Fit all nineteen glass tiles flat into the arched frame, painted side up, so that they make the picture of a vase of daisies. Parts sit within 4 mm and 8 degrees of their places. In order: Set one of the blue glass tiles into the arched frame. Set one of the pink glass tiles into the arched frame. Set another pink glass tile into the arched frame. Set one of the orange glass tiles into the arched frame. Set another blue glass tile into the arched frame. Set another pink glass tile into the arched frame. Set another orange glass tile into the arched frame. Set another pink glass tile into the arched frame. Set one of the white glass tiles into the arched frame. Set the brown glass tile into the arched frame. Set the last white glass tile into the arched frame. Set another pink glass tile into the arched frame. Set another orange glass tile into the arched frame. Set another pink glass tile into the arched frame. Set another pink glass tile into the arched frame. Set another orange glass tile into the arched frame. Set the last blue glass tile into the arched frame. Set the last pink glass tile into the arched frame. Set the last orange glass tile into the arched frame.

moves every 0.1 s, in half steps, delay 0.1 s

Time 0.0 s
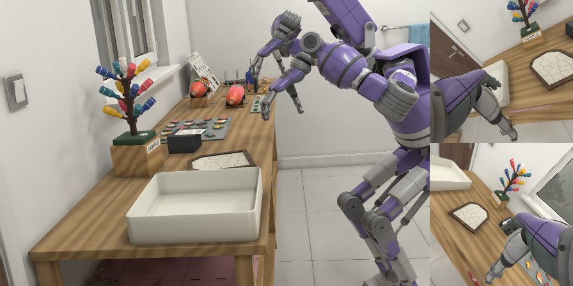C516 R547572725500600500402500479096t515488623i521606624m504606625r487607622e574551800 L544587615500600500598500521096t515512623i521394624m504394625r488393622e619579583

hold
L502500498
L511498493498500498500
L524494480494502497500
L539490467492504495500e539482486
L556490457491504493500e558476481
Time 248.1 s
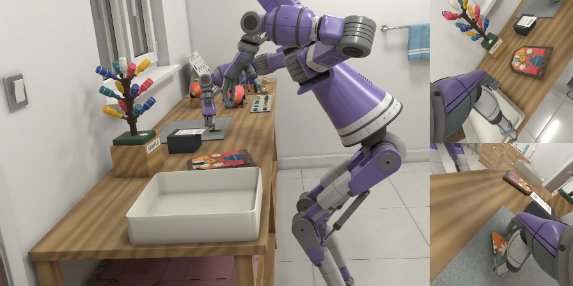C516 R485639793500600509499509400030t516516607i516578608m506543574r490540566e552573814 L517572613521594475586470459096t515512623i521394624m504394625r488393622e594533587

hold
R500502500
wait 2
Rt500504499i500496499
hold
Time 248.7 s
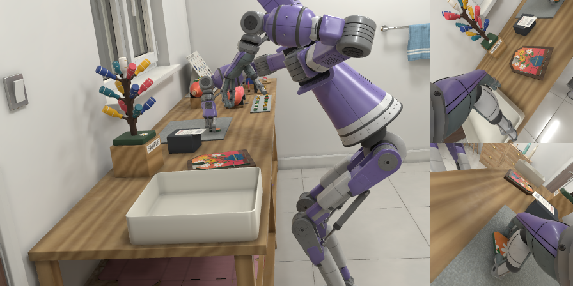C516 R485641793500600509500509400030t516516607i516578608m506543574r490540566e552574814 L517572613521594475586470459096t515512623i521394624m504394625r488393622e594533587

Rt501504499i501495500
Rt501504500i501495500
Rt500502500i500498500
Ri500497499m500500499r500500499
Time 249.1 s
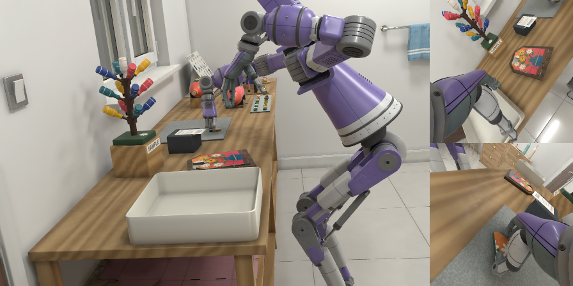C516 R485640793500600509500509400024t517520607i517573608m506543574r490540566e552574814 L517572613521594475586470459096t515512623i521394624m504394625r488393622e594533587

Rt500506499i501494498m500500497r500500497
Rt500509498i501491497
R500494500m500500497r500500497
R500484500t501510497i502491497m500500497r500500497
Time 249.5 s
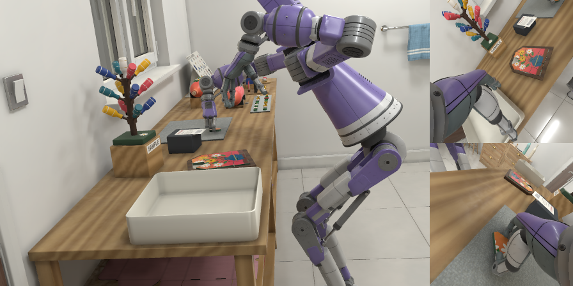C516 R485640793500600509500509400023t516520607i517573607m506544572r490540563e552574814 L517572613521594475586470459096t515512623i521394624m504394625r488393622e594533587

R500474498t501511497i502490497m500500497e503482506
R499468492500502500500m500500497r500500497e503478506
R496456476500508500500i501490497m500500497
R494444455500514500500m500500497r500501497
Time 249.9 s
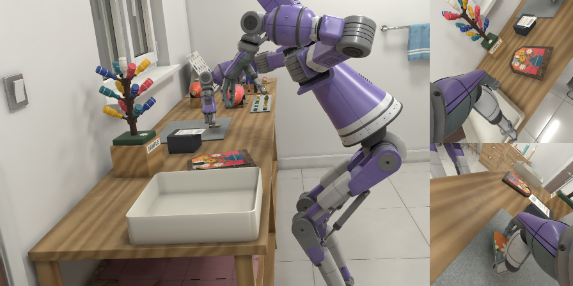C516 R485634791500600509499509400023t517520607i517573607m506544568r490540560e552571815 L517572613521594475586470459096t515512623i521394624m504394625r488393622e594533587

R490436429500524500500
R487436402500530500500t500511496m500500497r500501498
R485442384500536500500e484472495
R483452376498540500500e475470488
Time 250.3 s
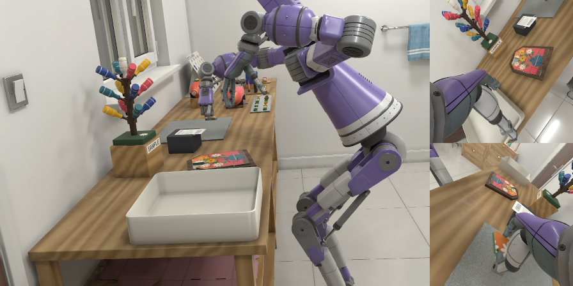C516 R482621774502599510480510403023t517520607i517573608m507544564r490541557e553566816 L517572613521594475586470459096t515512623i521394624m504394625r488393622e594533587

R486466374498540500500m500501499r500501499e466474479
R484476370498542500500e457478470
R484484368498542500500e444478457
R484492370500542500500
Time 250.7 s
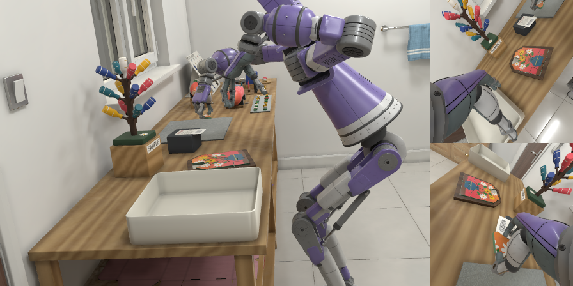C516 R479614746505600509452510413024t517520607i517573608m506545563r490542556e545560811 L517572613521594475586470459096t515512623i521394624m504394625r488393622e594533587

R482496368500542500500
R482500366498544500500
R482504370498544500500
R482506370500542500500e435490394
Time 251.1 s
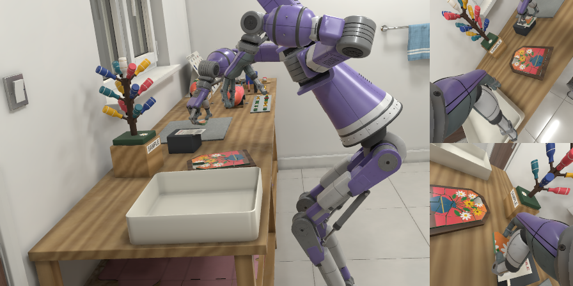C516 R475614718508599507428510432024t517520607i517573608m506545563r490542556e531556797 L517572613521594475586470459096t515512623i521394624m504394625r488393622e594533587

R482514368500542502500e441496380
R484524370500542502500e451508373
R483536376500542500500e464530370
R483548380500540500500e478568363
